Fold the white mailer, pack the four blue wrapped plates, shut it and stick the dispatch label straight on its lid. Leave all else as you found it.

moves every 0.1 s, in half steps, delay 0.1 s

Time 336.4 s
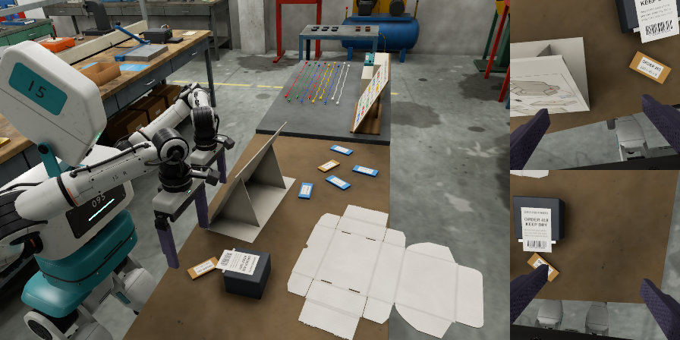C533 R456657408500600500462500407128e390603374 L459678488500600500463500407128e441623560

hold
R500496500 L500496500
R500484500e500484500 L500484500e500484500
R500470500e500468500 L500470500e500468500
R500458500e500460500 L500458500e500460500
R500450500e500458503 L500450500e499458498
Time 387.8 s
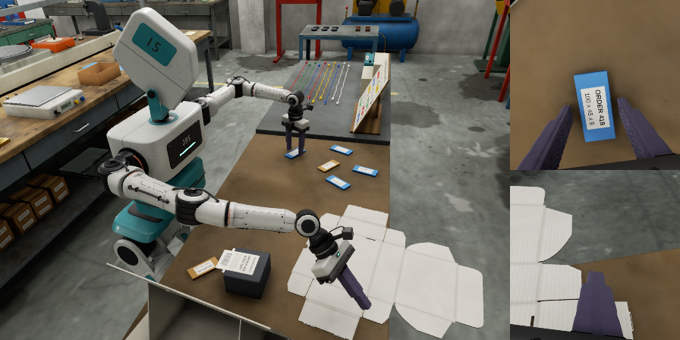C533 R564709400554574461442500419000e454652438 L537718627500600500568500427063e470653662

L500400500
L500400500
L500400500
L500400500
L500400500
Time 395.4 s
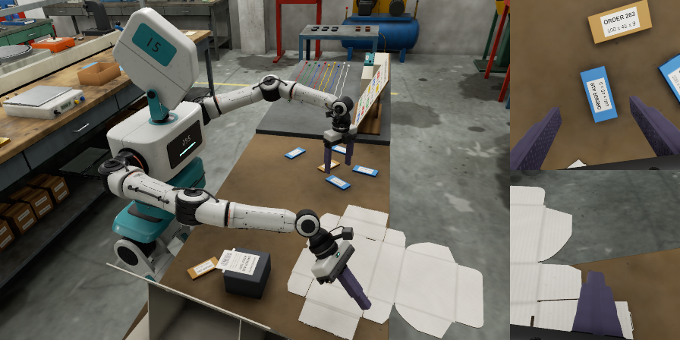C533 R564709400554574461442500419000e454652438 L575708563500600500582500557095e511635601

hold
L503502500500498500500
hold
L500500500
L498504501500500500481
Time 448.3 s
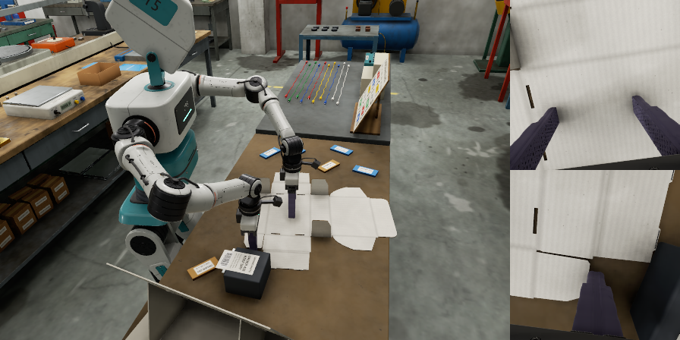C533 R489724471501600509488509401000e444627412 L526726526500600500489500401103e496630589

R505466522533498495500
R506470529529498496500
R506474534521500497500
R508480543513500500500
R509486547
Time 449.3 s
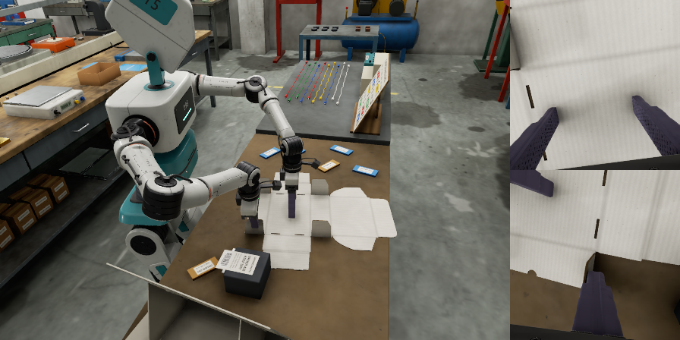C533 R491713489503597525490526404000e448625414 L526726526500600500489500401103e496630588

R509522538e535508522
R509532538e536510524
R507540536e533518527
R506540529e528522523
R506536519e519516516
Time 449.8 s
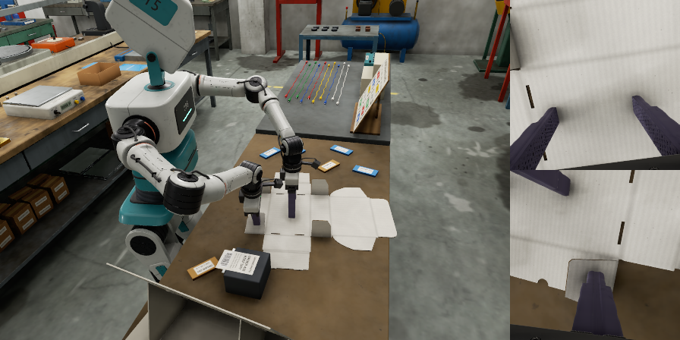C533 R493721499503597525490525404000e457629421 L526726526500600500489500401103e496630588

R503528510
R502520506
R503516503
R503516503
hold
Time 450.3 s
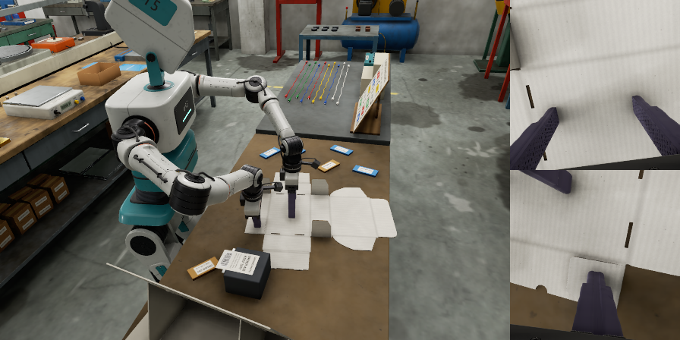C533 R493725501504597525490525404000e459630422 L526726526500600500489500401103e496630589

R502510499
R500482482497500503500
R497452460490500503500
R496446440483500502500
R494462431481500503500
R498482454487500503500
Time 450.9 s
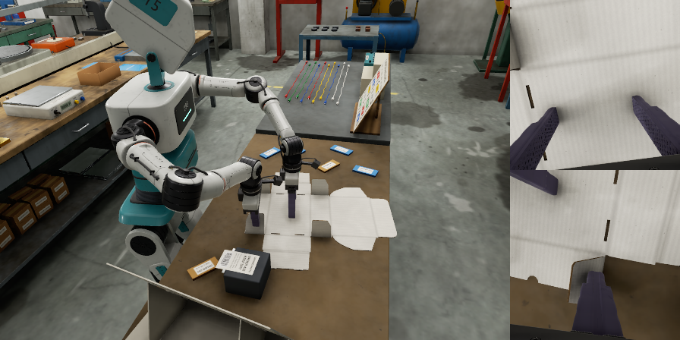C533 R491715489502599514489515402000e454624418 L526726526500600500489500401103e496630589

R501496483
hold
R503502500
hold
hold
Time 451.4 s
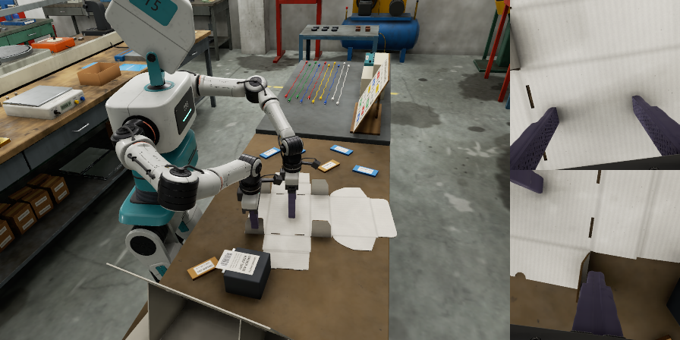C533 R491714487502599512489512401000e453623418 L526726526500600500489500401103e496630589

hold
R503496495498516501500
R502490490498530501500
R501488492500534503500
R501490492498536504500e497486500
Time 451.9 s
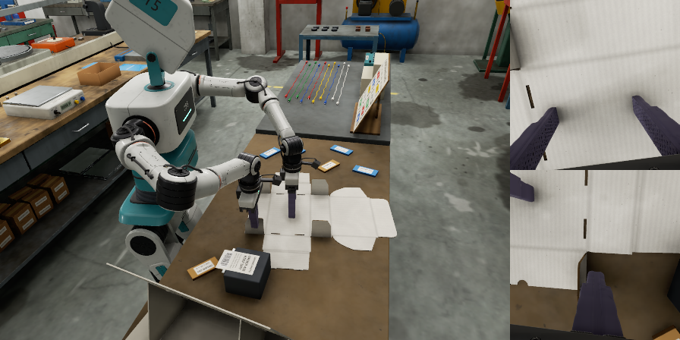C533 R491712486503599511475511404000e452623417 L526726526500600500489500401103e496630589

R502490493498536504500
R503490495498534504500
R502490496498534504500
R500492497497536503500
R502492499497536503500
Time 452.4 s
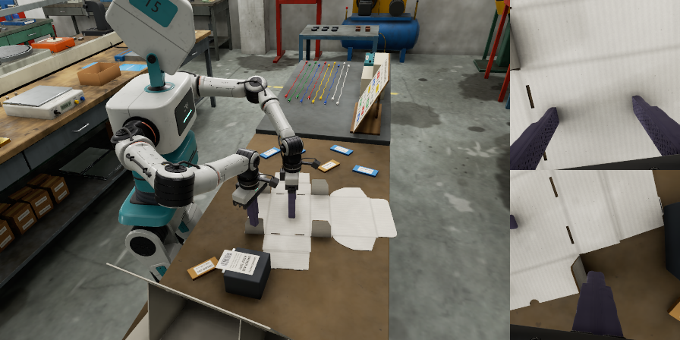C533 R491708485503600508440508420000e452620417 L526726526500600500489500401103e497630589

R503492500500534503540
R503494500500534503540
R503494500497534503540
R503494503497534503540
R501496504500536503540
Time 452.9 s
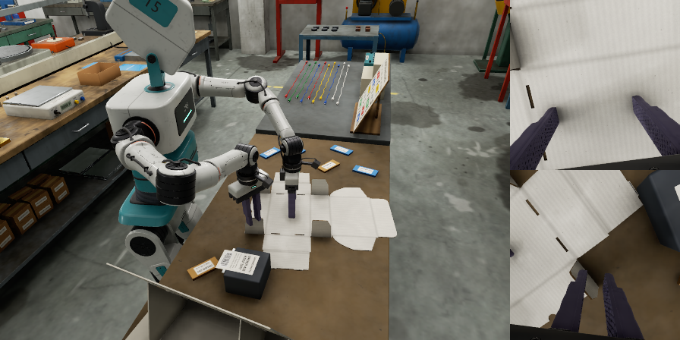C533 R490706485504600505417505444042e453619418 L526726526500600500489500401103e497630589

R500496506500536503540
R501496507498534504521
R503496510498534504500e516490513
R503498510497534503500e517490514
R503500510498534501500e515492514
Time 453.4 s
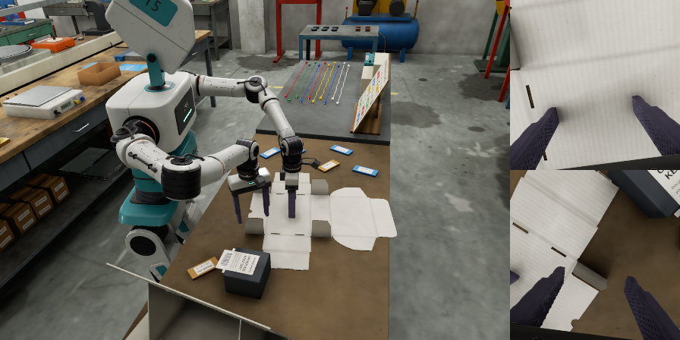C533 R490704488502600502403503476084e457617421 L526726526500600500489500401103e496630589

R502500511500536503500e512494511
R503498513498536504500e515498511
R502500514498534504500e517498517
R500502513498526501500e512498511
R502500509498518501500
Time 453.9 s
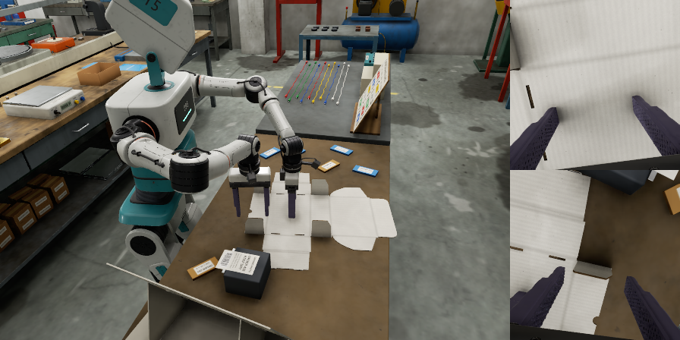C533 R490703491500600500400500506084e460616424 L526726526500600500489500401103e496630589

R503500503501510502500
hold
R504504499500500500500
hold
hold
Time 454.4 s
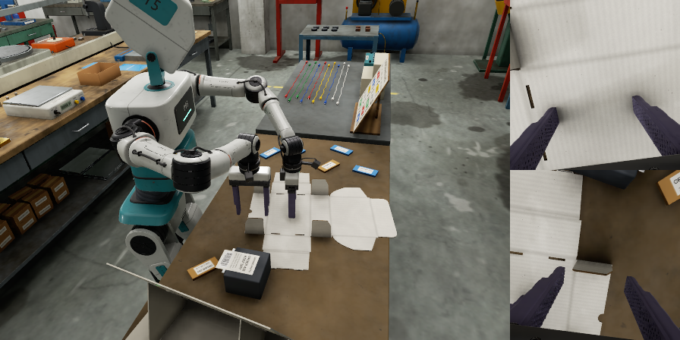C533 R490703492500600500401500512084e461616425 L526726526500600500489500401103e496630588

R502546499
R502588499 L500528503500500500500
R503592497
R506574498
R514536498
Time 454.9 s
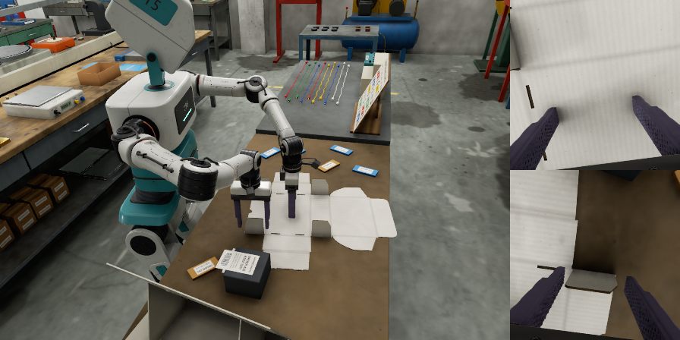C533 R490721492500600500401500512084e464626427 L526726526500600500489500401103e496630589

R521498497
R523476499
R520472499
R525470495e500476500
R532468494
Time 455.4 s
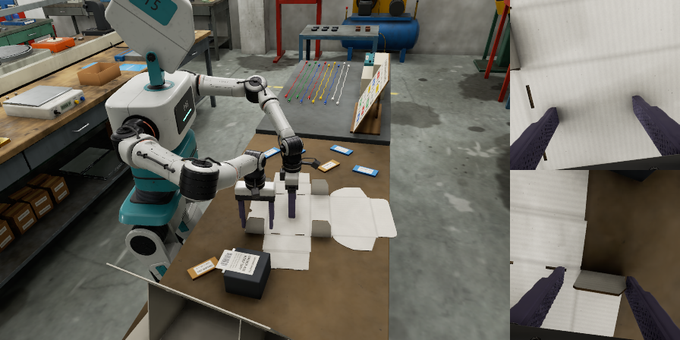C533 R494716491499600500401499512084e464623428 L526726526500600499489499401103e496629588

R540470494
R546472495
R553478494 L497528503501502502500
R557486493
R559494489
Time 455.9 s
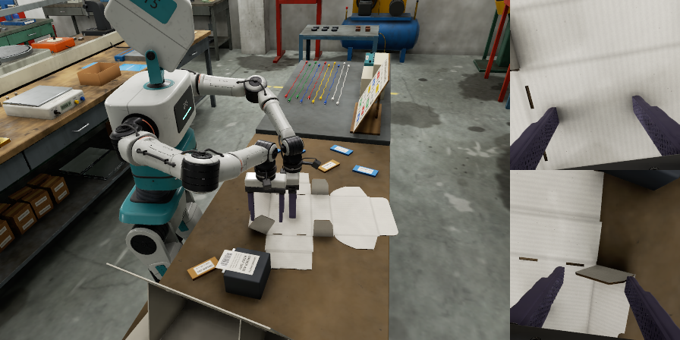C533 R504708490498600500401498512085e466620430 L526726526500600500490500401103e496629588

R559500489
R557510490
R553518491
R540522492
R529524494
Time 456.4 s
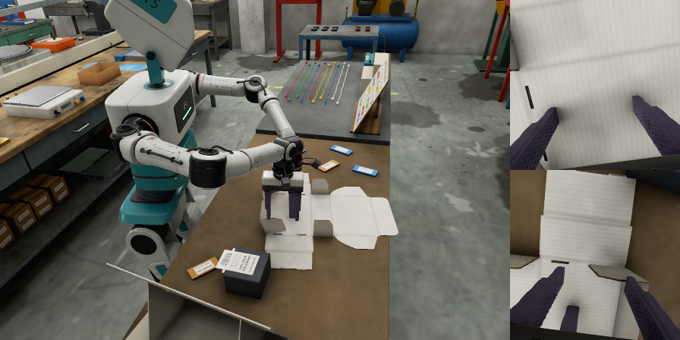C533 R517708489498600500401498512084e470621435 L526726526500600500490500401103e496629588

R522526495
R517526496
R510524497
R505522496 L497522505500502500525
L495490510500502494500
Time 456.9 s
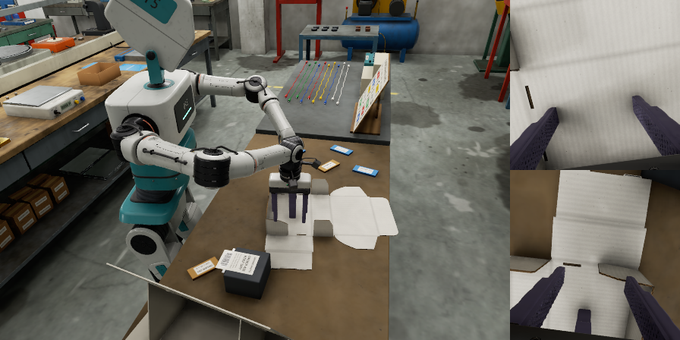C533 R521709488499600500401499512083e471622437 L526726526501600499490499401103e496629588

L492450512499502490500
R496518498 L492416509498502486500
L485412507498502486500
L466428500498500486500
L445444494498500486500
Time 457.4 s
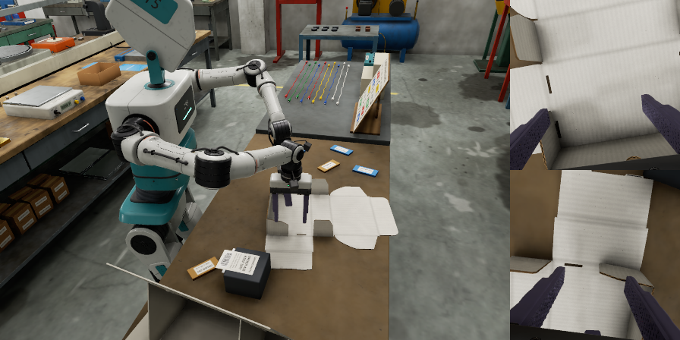C533 R521709488499600500401499512083e471622437 L521707528514599498489500401128e496613597

L429470488498500486500
L425494480500500487500
L436510481499500490500
L456514485499500493500e492492472
Re497502497 L479508491e494494484
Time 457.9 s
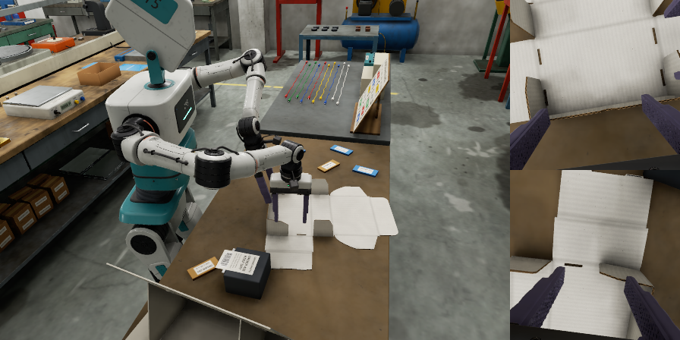C533 R521709488499600500401499512083e471623437 L504705524526597497489500401128e494605592

L495502497
hold
hold
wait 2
L499502498
hold
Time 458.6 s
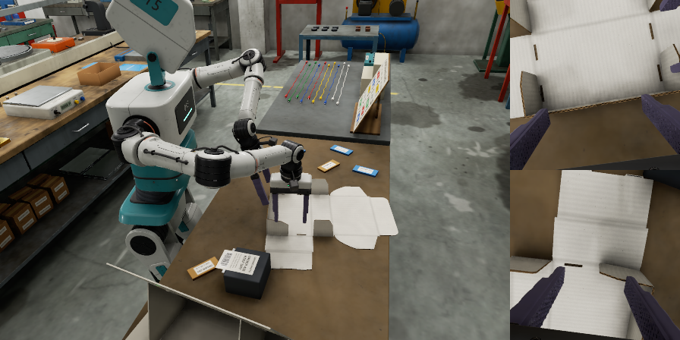C533 R521709488499600500401499512083e471622437 L503705523526597497489500401128e494605591

hold
hold
L500512500
L500524500
L504530499
L507528499
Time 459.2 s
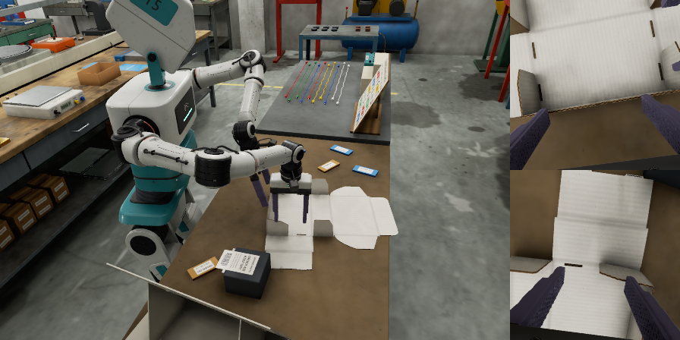C533 R521709488499600500401499512083e471622437 L503708523525597497489500401128e495607590

L507524499
R497512497
R505482496
R519450494
R552454493
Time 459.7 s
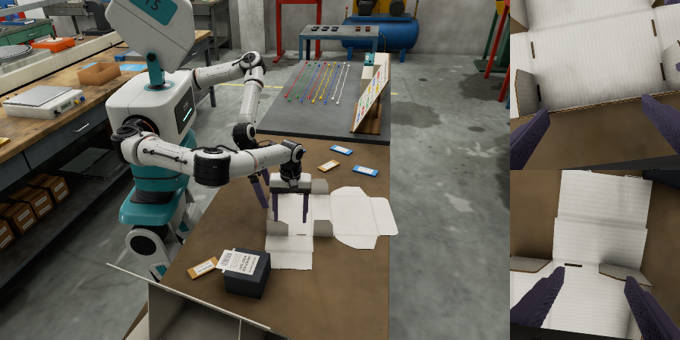C533 R522706488500600500401500512084e471619437 L503708523526596497489500401128e494607590

R580486489
R593506489
R592510487
R573510490
R554510493
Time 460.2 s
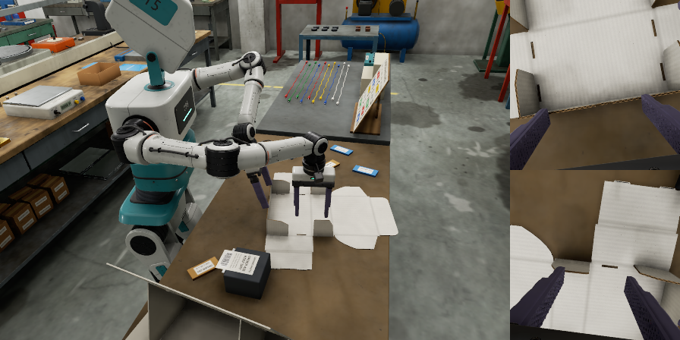C533 R543702486499600500401499512084e479623452 L503708523526596497489500401128e495607590

R533506495
hold
hold
hold
hold
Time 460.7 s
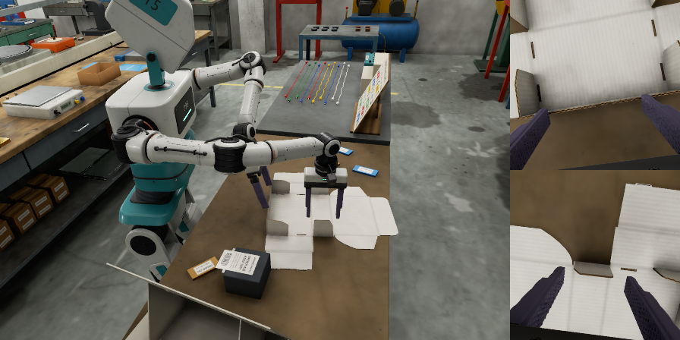C533 R548703485500600500401500512084e480625455 L503708523526596497489500401128e495607590

hold
R503506500
hold
R502506499
hold
hold
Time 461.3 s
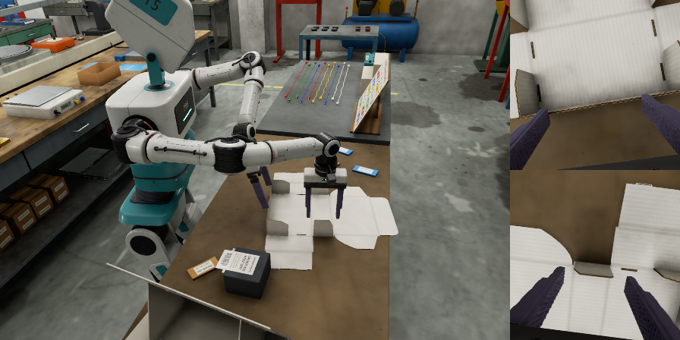C533 R548703485500600500401500512084e480625455 L503708523526596497489500401128e495607590

hold
R510548502500496500500
R515590505500494500500
R510596505
R501574502500498500500
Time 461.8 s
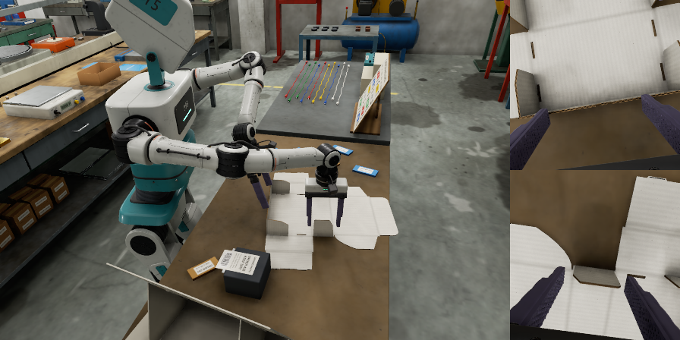C533 R549718486500600500400500509084e481633460 L503708523526596497489500401128e495607590

R492536499
R484502500
R484480500
R486472502
R479472503
